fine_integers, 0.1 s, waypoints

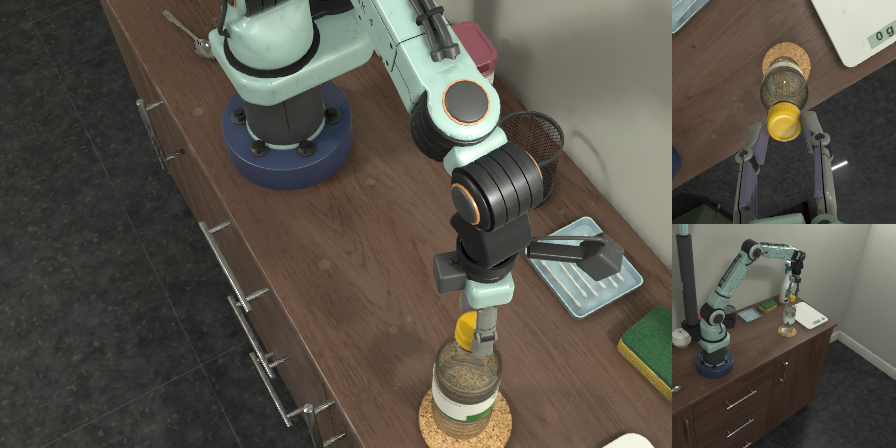R 440 -11 1041, 0 0 -100, 94 -33 0, 30. Camera 691 -229 1714, -50 20 -84, 47 88 -7
44049,-1141,104054,-25574,-18207,19,3027

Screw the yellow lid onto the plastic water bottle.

44579,-1226,103565,-25479,-18383,4,0
